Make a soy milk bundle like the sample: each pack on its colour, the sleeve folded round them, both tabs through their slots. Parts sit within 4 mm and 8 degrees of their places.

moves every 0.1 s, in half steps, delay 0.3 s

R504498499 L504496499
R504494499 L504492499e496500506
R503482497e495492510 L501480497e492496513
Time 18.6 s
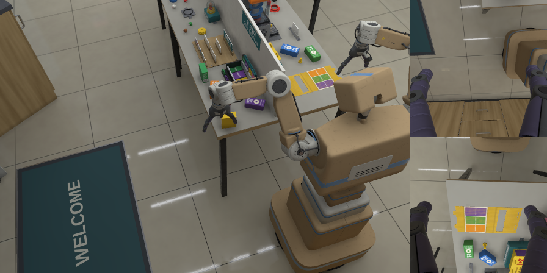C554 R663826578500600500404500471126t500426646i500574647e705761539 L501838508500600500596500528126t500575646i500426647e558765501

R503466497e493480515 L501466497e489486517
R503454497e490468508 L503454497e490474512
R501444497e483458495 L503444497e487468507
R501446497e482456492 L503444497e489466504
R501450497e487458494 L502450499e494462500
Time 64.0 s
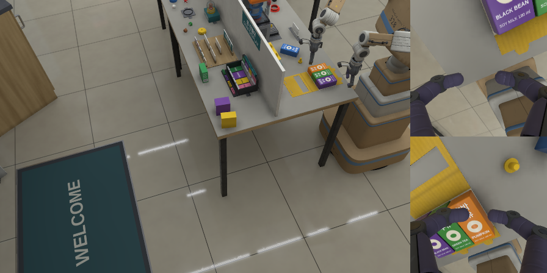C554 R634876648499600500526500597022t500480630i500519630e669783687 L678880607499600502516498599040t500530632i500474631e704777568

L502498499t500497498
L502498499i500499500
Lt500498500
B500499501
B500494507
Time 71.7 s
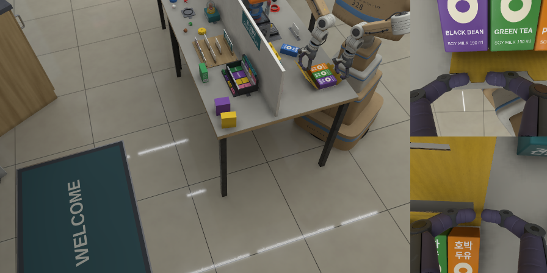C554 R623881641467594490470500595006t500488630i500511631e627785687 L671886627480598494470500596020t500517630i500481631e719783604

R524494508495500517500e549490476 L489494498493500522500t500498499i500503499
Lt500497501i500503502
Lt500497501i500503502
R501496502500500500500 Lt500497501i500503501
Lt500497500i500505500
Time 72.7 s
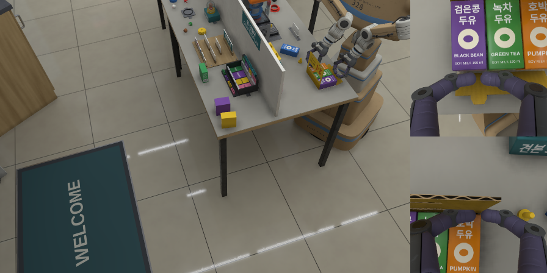C554 R630879643449585484470500596006t500488630i500511631e638783680 L666884625451586485470500596002t500510630i500491631e721786601

Rt500499500i500501500
Rt500497500i500503500
Rt500495500i500505500
Rt500494500i500507500
hold
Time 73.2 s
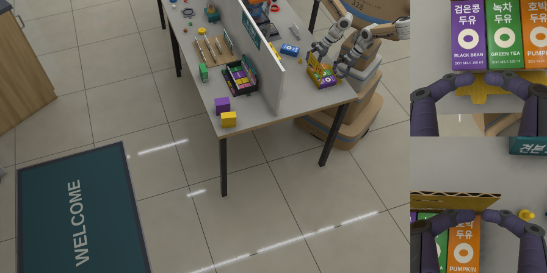C554 R630879643449585484470500596006t500488630i500511631e638783680 L666884625451586485470500596020t500519630i500483631e721786601

hold
hold
hold
hold
R507484502 L512494509
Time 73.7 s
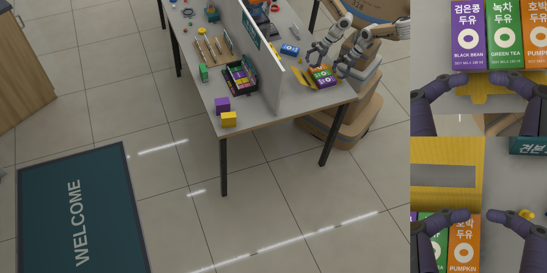C554 R630879643449585484470500596020t500481630i500518631e638783680 L666884625451586485470500596025t500521630i500480631e721786601

R511464502499500498500 L527490516
R490450484497498491500 L536492534499500498500
R452444462493496481500 L536498553501500496500
R427446445491496474500 L527502556502500493500
R419452440490496472500 L517502547
R418462436488494472500 L511500530
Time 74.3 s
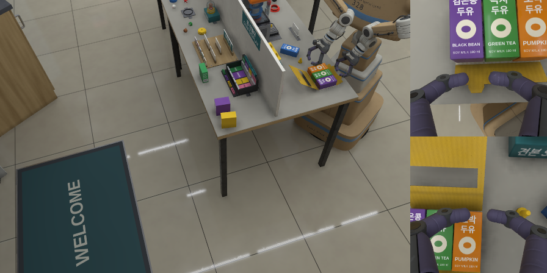C554 R630873642452586483470502595020t500481630i500518631e636779682 L671883629451586485470500596025t500521630i500480631e720785603

R418474436486494473500 L507500513499500498500
R430484446487496477500
R448488461492496484500
R474492480495496491500
R493494492 L504496501
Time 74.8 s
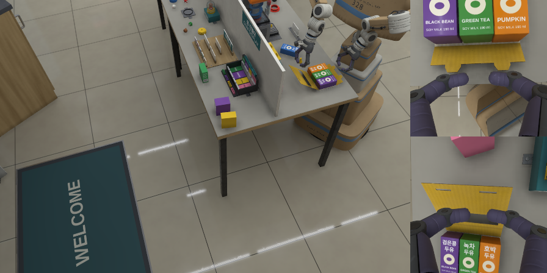C554 R608862623478593473469520593020t500481630i500518631e621778694 L675884639454588486470500596025t500521630i500480631e714785610

R500498500
hold
hold
R496512499 L503510501
R487530494 L503528503
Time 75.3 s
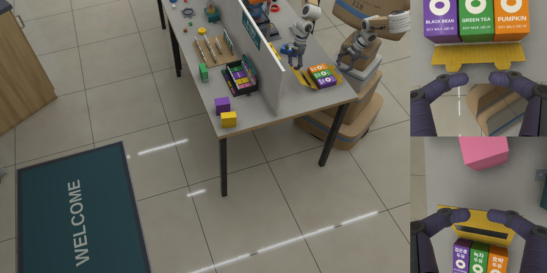C554 R602861619484594469468525592020t500481630i500518631e621779693 L675884639454588486471500596025t500521630i500480631e714785610

R483552493 L501540502501500502500
R485570495 L498542501500498506500e505560485
R500562500 L488530496493498522500e507574485
R515540505 L475512494487500541500e514584486
R527504510 L465492491489500540500
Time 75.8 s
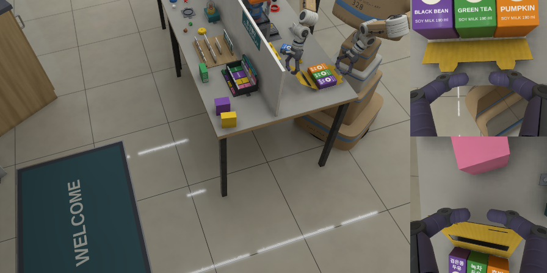C554 R599872617484594470468524592020t500481630i500518631e621788690 L674892639453587485470500595025t500521630i500480631e714793609

R534474513 L464480489494500524500
R548458517503500497500 L467476491497500510500
R562454520507500491500 L472476493
R574454522515500482500 L482480496
R579462525522498471500
